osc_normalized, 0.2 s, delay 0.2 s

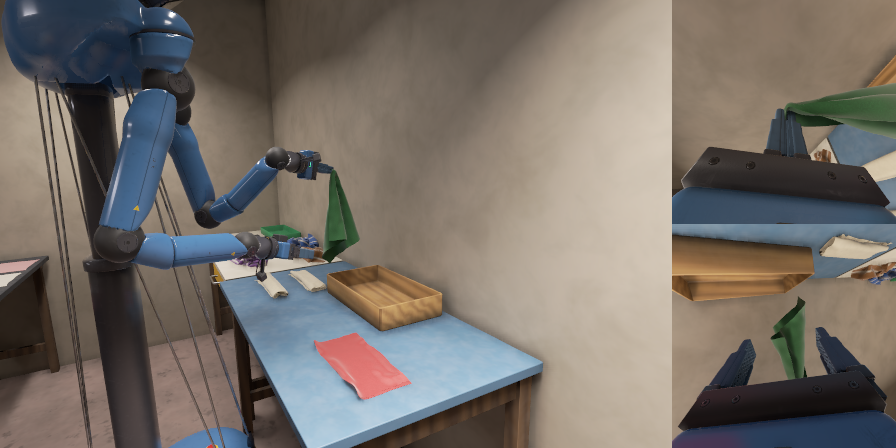R 416 -40 244, 83 47 -31, -50 87 0, 85. L 575 82 502, 91 36 -21, -19 -8 -98, 2. Base. Camera 92 -1197 541, 36 92 -17, 93 -37 -4

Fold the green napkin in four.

[0.026, 0.016, 0.011, 0.003, 0.005, -0.039, -0.72, 0.003, -0.003, -0.002, -0.058, -0.014, 0.058, 0.93, 0.000, 0.000, 0.000]
